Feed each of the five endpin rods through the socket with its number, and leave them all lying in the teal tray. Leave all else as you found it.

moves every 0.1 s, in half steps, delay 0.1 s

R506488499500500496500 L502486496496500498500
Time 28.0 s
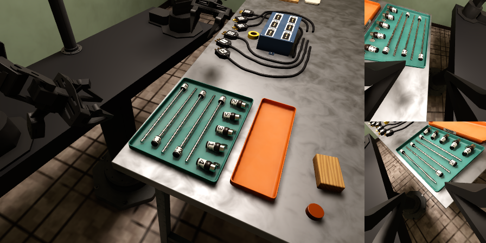C546 R452607364555574539558500419066 L516603459464570439413497549066

R510488499498496496500 L499486492496504496500
R518490498493490495500 L496488484493512491500
R534494495485478495500 L491492475490528483500
R551498489477464494500 L486498461487544475500
R569506485469448493500 L479504448484564465500
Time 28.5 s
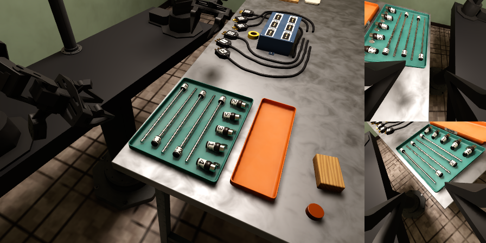C546 R454608364553575540562498421066 L516603458463571440415501553066

R585512481461434492472 L476512438482582458460
R596518478455422491500 L471516429475598452460
R604522475453414489500 L466522423471606451488
R610524475452410487500 L466522421467610451500
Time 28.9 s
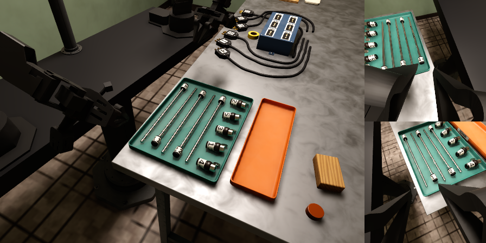C546 R466612361540582540586482452038 L512608449455576453452524584024

R612522475452408485500 L464524419465612451500
R614522474452408485500 L464522419463612453500
R616520474452408483500 L465524417461612456500
R616520474452410483500 L465522415460612460500
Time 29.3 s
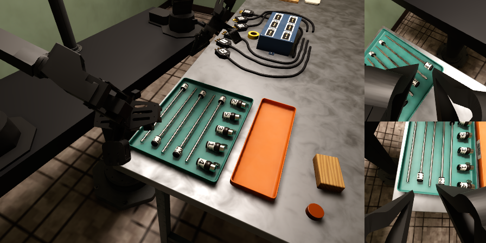C546 R482618356526590535595470506038 L507614438451581469517544588024

R616518474452412483500 L465522415458612462500
R616514474452414485500 L465522415456612464500
R614512474452416485500 L465522417456612464500
R606510475456426486500 L465520417456610466500
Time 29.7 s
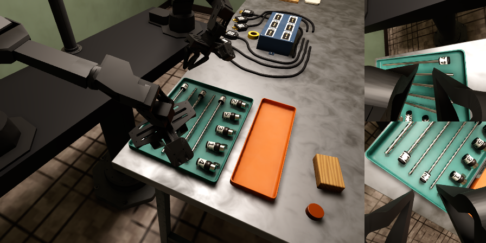C546 R499624352518596522577472557038 L503621426453586482572550549024

R592510479460436486500 L465518417456608466500
R577510484471452487500 L466516423459598470500
R559512490479466488500 L469512431463586474500
R542512498487480491500 L472512445470566481500
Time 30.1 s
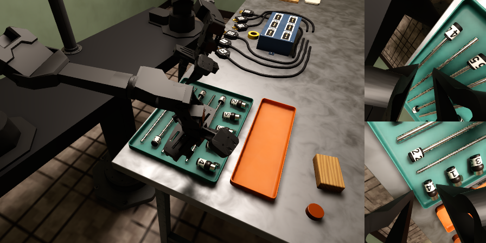C546 R512630348517598509552483584038 L498627414460591489591539490024

R524510502491490495500 L475512454476546486500
R515502505496494496500 L481512468483528492500
L484510482489516495500
L487502489
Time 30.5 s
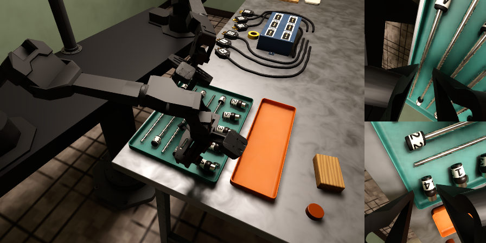C546 R514635348516598507547486587038 L495633409464593490588531464024

L491492491494504499500
hold
hold
hold
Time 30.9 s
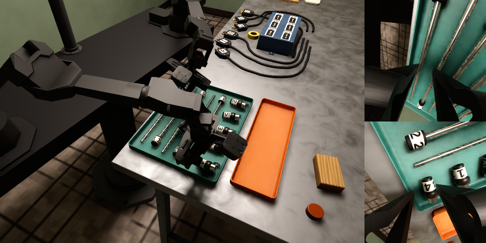C546 R514635348516599507547487587038 L495635408464593490588530463024

R513480507499498492500 L488484497494502503500
R515484511499496490500 L482490500
R518494514499496488500 L476498500494502505500
R518506518 L470498499
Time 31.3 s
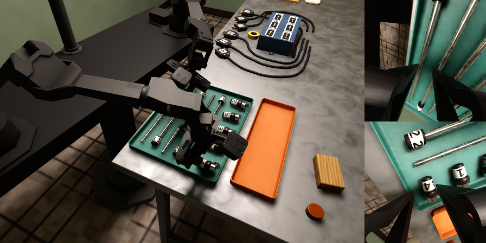C546 R515635348518598506547486587038 L494638409464593491588531463024

R518514518499496490500 L467498493490502503500
R516520516 L469500491
R512522515 L473496491
R509514513 L479492490
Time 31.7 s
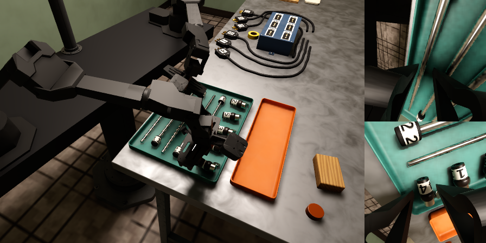C546 R517640349520598506546485588038 L491643409463592490587532463024

R509504511 L483488492
R509498509
hold
hold
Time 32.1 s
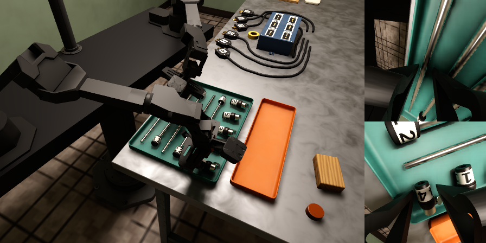C546 R517643350520598506545485588038 L491643409463592489588531463024

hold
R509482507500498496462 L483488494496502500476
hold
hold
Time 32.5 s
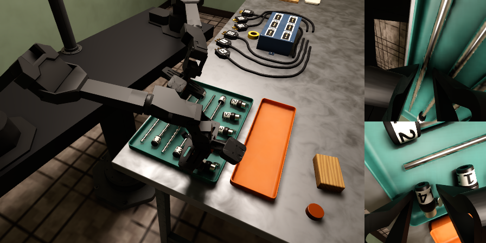C546 R517644350520598506546485588023 L490643409463592489588531463010

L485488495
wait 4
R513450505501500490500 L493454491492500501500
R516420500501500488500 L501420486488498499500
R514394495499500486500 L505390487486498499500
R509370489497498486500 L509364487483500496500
